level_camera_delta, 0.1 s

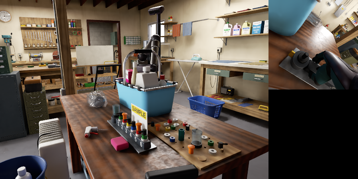R 72 404 1711, -2 100 1, -95 -2 -30, 29, tips 14 29 123, 23 73 126, 4 73 126, -10 43 56, -22 42 51. Base. Camera 435, -1 22 97, 100 3 0

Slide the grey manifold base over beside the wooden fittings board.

R511500493498498498485t510550467i497464486m501465483r500500500l501499501
